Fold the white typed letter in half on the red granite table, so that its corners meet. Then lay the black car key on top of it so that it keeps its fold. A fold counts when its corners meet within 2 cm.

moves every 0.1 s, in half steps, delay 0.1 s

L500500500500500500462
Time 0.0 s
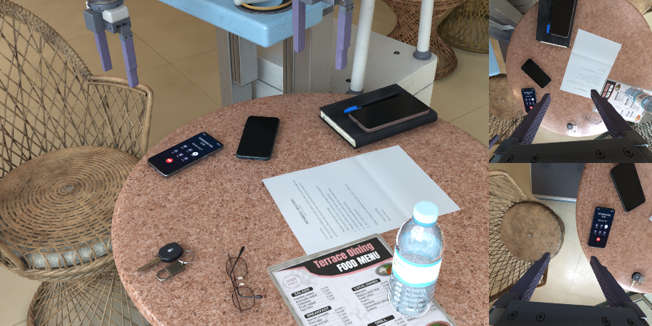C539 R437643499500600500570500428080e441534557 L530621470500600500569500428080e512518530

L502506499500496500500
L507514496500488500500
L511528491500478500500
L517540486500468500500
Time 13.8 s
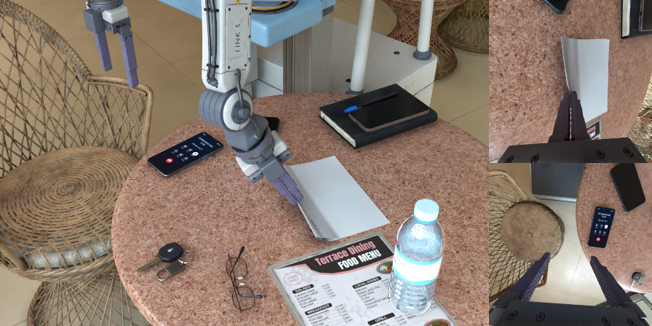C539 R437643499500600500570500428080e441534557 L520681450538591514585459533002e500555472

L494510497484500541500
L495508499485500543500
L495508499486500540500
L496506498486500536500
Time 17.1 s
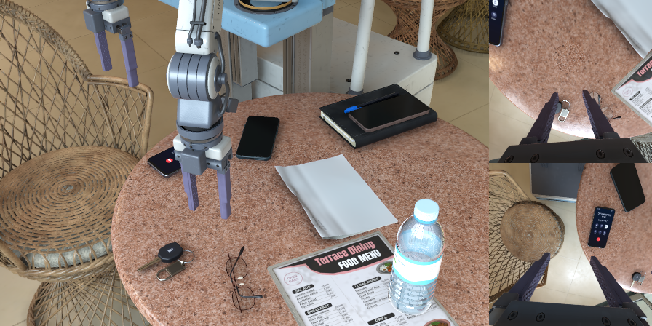C539 R437643499500600500570500428080e441534557 L480668428500600500589500455047e492551476

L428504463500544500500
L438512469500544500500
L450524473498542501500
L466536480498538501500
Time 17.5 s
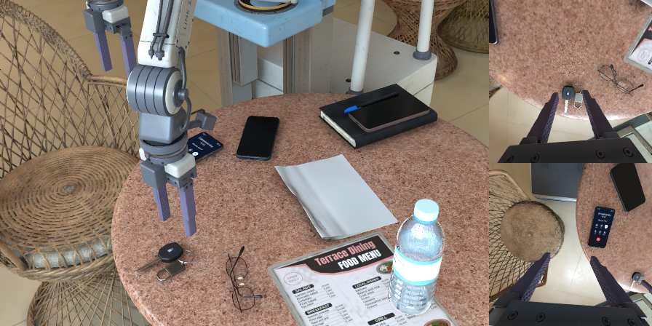C539 R437643499500600500570500428080e441534557 L468670422500600500574500433047e485558473

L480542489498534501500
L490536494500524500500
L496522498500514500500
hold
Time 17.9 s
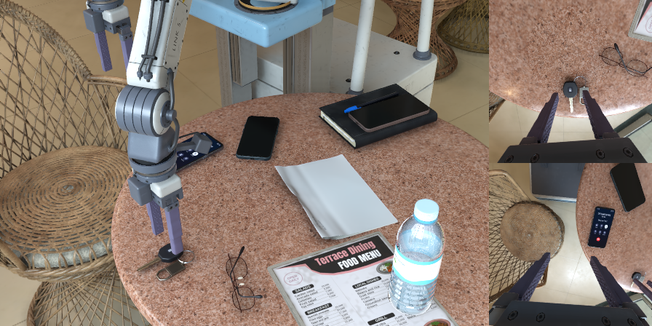C539 R437643499500600500570500428080e441534557 L466677420500600500562500422047e483563471

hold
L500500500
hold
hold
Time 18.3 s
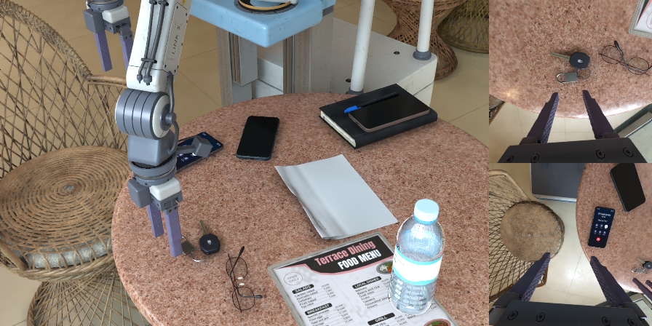C539 R437643499500600500570500428080e441534557 L466677420500600500562500421047e483563471

hold
L504500502500492500500
L509500504500482500500
L515498505500470500500
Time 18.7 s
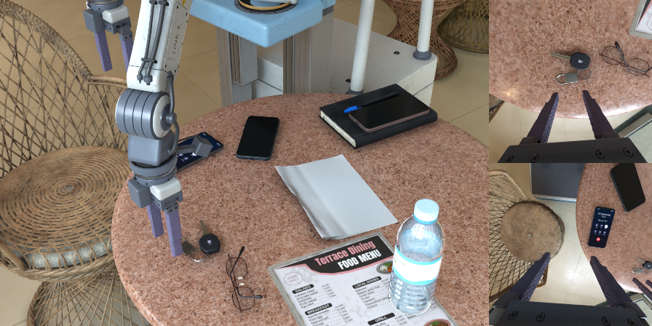C539 R437643499500600500570500428080e441534557 L466677420500600500565500424047e484563471

L517498506500462500500
L520498507500458500500
L520500507500458500500
L520500507500458500500
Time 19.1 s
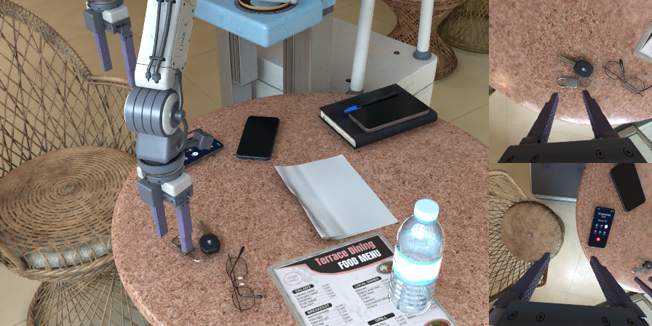C539 R437643499500600500570500428080e441534557 L469677421500600500581500441047e485561471

L520500507500456500500
L520498507500456500500
L520498507500456500500
L519498510500456500500
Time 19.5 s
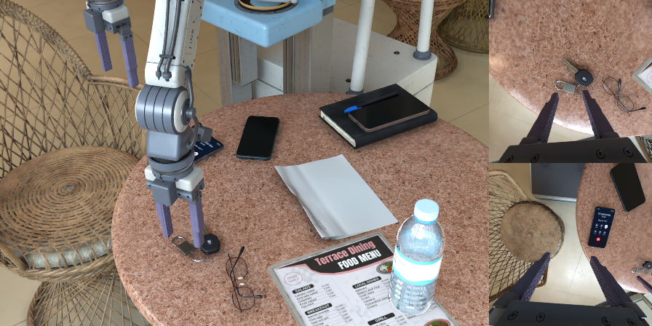C539 R437643499500600500570500428080e441534557 L473677423500600500594500465047e487560471

L518500508500456500500
L520500507500458500500
L520500507500458500500
L520498507500458500500
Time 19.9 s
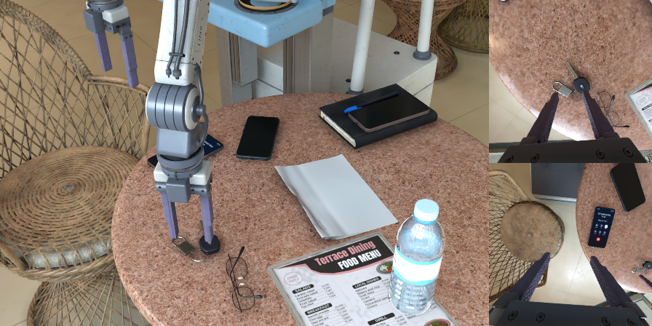C539 R437643499500600500570500428080e441534557 L476677424500600500600500490047e489558472

L520498507500456500500
L518500508500456500500
L517500506500458500500
L515502505500460500500
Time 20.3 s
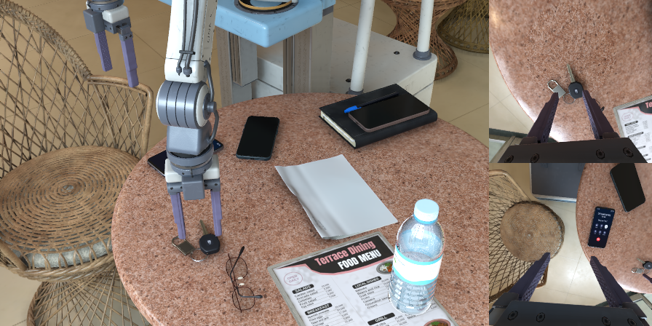C539 R437643499500600500570500428080e441534557 L480676425500600500599500516047e491557472

L512502505500464500500
L509514504500476500500
L509524504
L506532503
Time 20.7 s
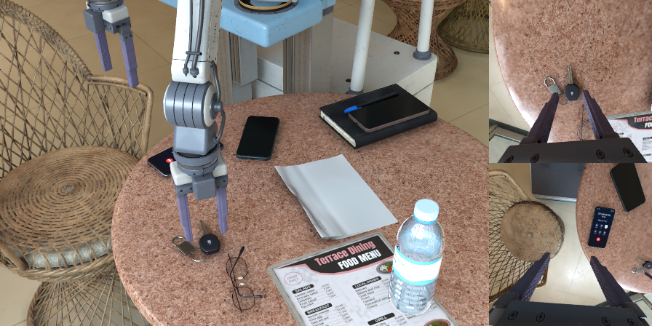C539 R437643499500600500570500428080e441534557 L481678426500600500595500532047e492558471

L504530502
L503520501
hold
L500504500
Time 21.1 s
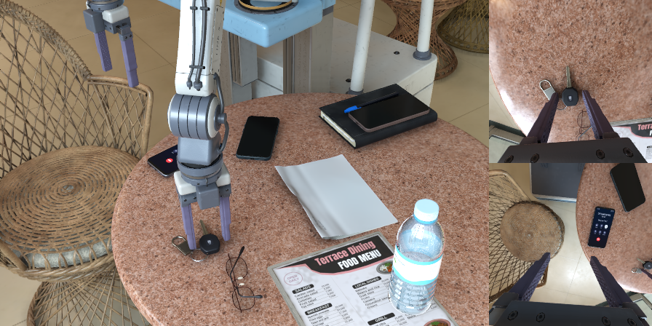C539 R437643499500600500570500428080e441534557 L482682426500600500595500533047e492560470

hold
hold
hold
L500500500500500500497
hold
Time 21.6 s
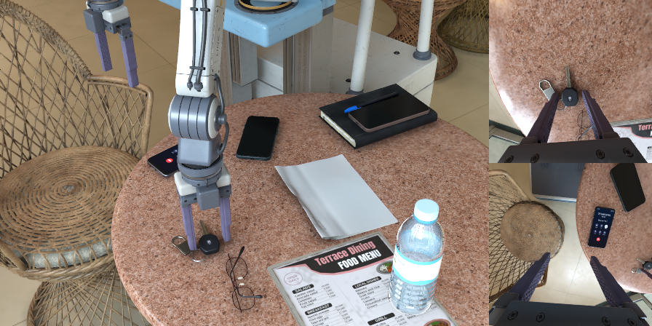C539 R437643499500600500570500428080e441534557 L482683426500600500595500532047e492560470

L500500500500500500497
L500500500500500500497
hold
L500500500500500500497
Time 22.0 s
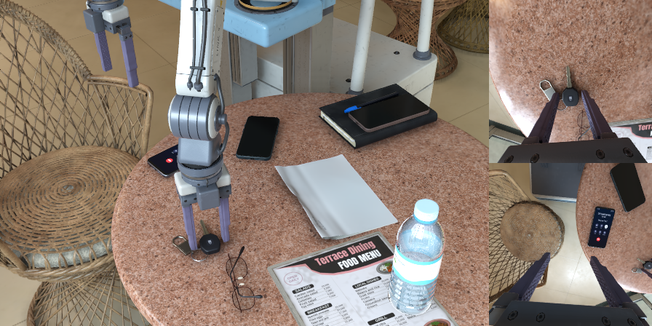C539 R437643499500600500570500428080e441534557 L482683426500600500595500532041e492560470

L500500500500500500497
hold
L500500500500500500497
hold
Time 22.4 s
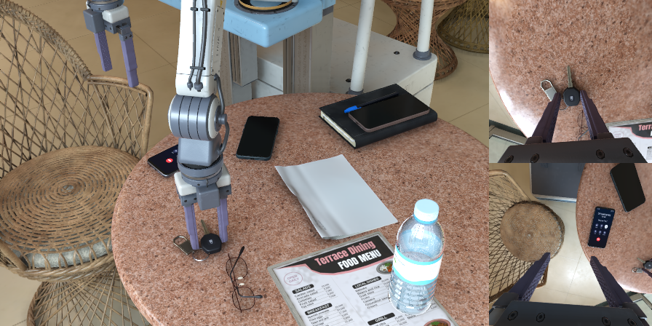C539 R437643499500600500570500428080e441534557 L482683426500600500595500532035e492560470

L500500500500500500497
hold
L500500500500500500497
hold
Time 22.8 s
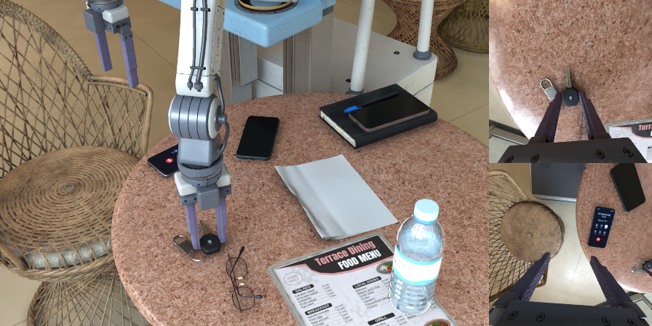C539 R437643499500600500570500428080e441534557 L482683426500600500595500532034e492560470

L501490502500500500497
L501470502500500500497
L507450505500500500497
L519436510500500500497
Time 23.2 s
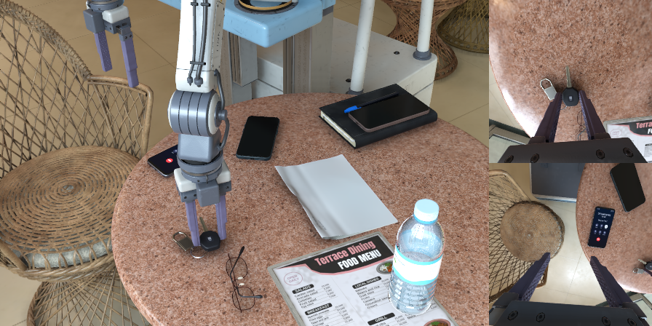C539 R437643499500600500570500428080e441534557 L482678426500600500595500532034e492557471

L540438518500500500497
L566454531502500499497
L589472543502500499497
L606488552502500499497
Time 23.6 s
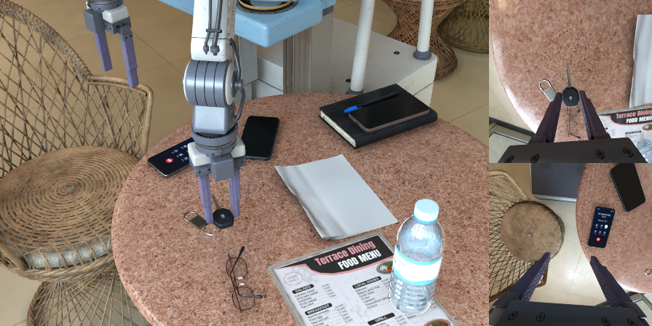C539 R437643499500600500570500428080e441534557 L492670431500600500595500532034e499549476

L615494556500500500497
L618498557500500500497
L618500557500500500497
L619500559500500500497
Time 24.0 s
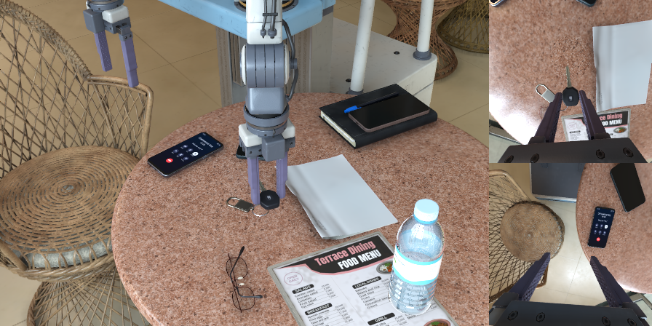C539 R437643499500600500570500428080e441534557 L512669441500600500595500532034e511543480

L618500557500500500497
L616500558502500499497
L606508552501500497497
L589522543
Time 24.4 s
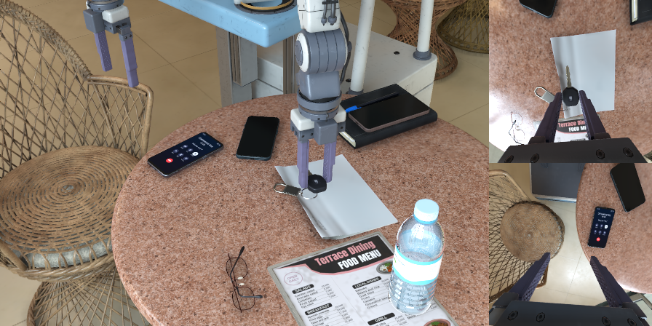C539 R437643499500600500570500428080e441534557 L532670451500600500595501532034e524541484

L562540531
L533554518
L513558506500500500500
L503550501
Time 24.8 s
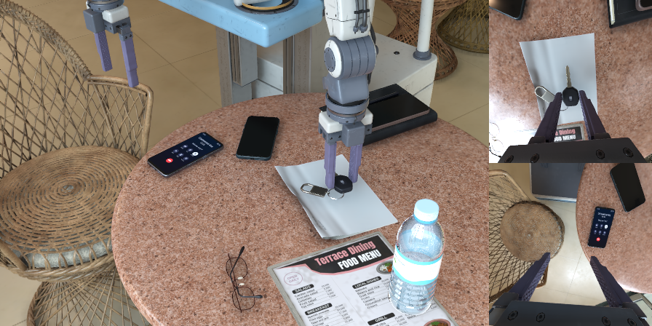C539 R437643499500600500570500428080e441534557 L540678455500600500595500532034e530546481

L500534500
L500516500500500500497
L500506500500500500497
hold
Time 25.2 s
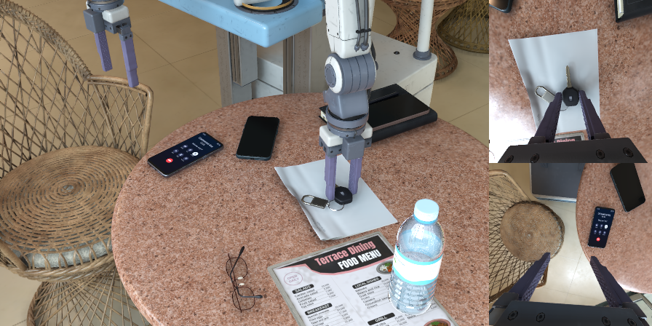C539 R437643499500600500570500428080e441534557 L541682455500600500595500532034e531550479

hold
hold
hold
hold
L500500500500500500514
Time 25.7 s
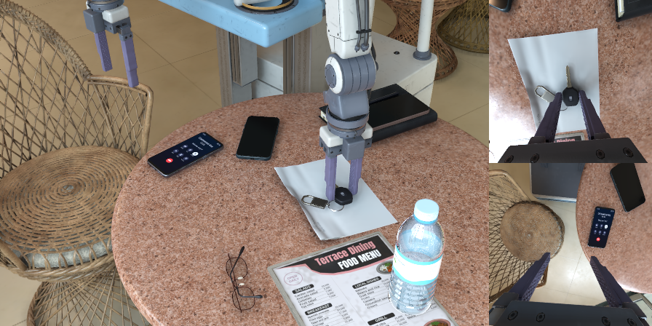C539 R437643499500600500570500428080e441534557 L541682455500600500595500532034e531550479

hold
hold
hold
L500490500
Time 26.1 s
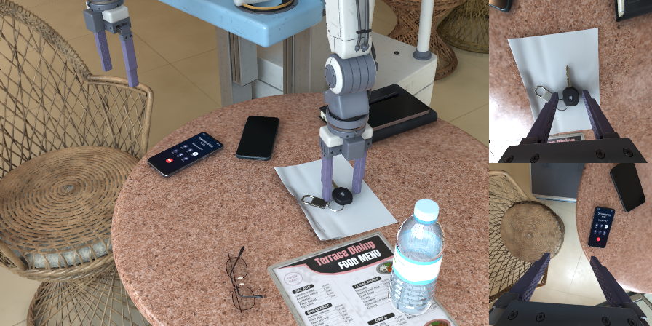C539 R437643499500600500570500428080e441534557 L541682455500600500595500532048e531550479

L500474500
L500452500
L497434499
L491420496
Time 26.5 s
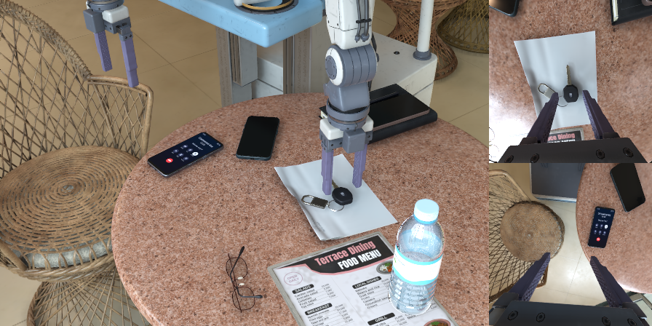C539 R437643499500600500570500428080e441534557 L540676455500600500595500532048e530545483

L480412493
L469410490
L461410488
L460420486
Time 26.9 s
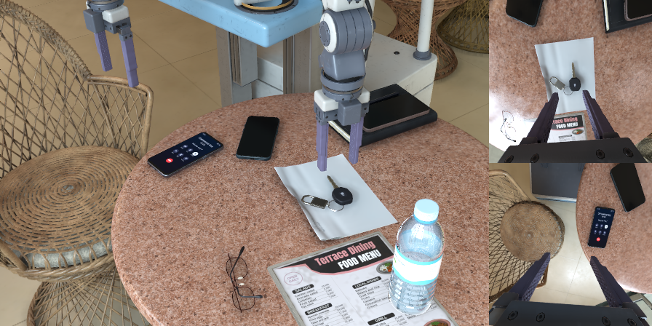C539 R437643499500600500570500428080e441534557 L536660453500600500595500532048e524535492

L468438488
L477460492
L488480495
hold
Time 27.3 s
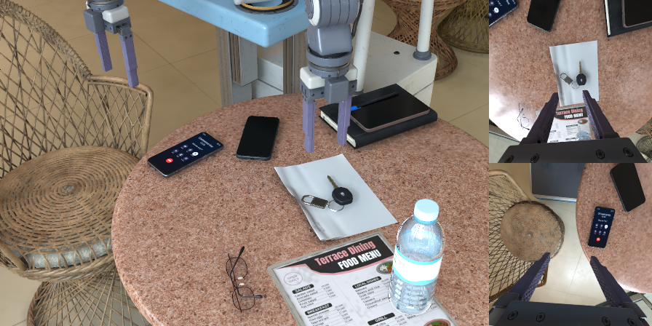C539 R437643499500600500570500428080e441534557 L531652452500600500595500532048e520531496

hold
hold
hold
hold
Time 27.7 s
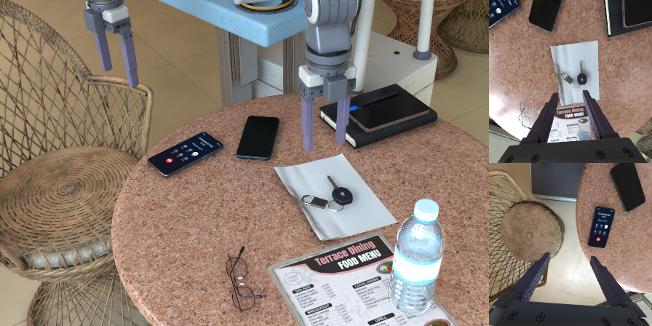C539 R437643499500600500570500428080e441534557 L531651451500600500595500532048e520531496

hold
hold
hold
hold
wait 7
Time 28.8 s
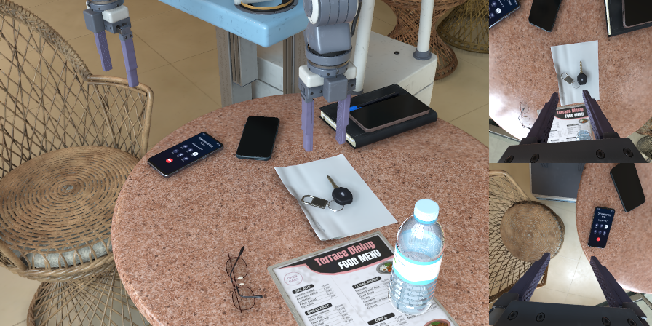C539 R437643499500600500570500428080e441534557 L531651451500600500595500532048e520531496

done
